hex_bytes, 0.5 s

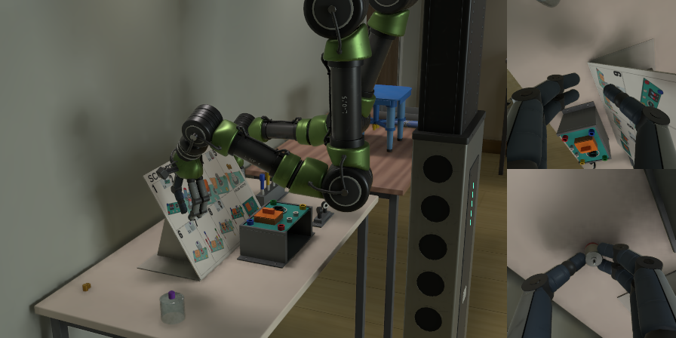R -83 787 2094, 0 100 0, 57 0 -82, 12, tips 0 -14 145, 12 16 146, -12 14 146. L -168 627 1546, 0 100 0, -65 0 76, 30, tips 0 24 145, 12 -23 146, -12 -23 146. Base. Camera 1579, -1 32 95, 100 2 0

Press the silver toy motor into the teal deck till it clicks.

8078E94B6800800800FFF8008008008008008008007F37FA800800800800800800C38800800800800800800800800800800800800
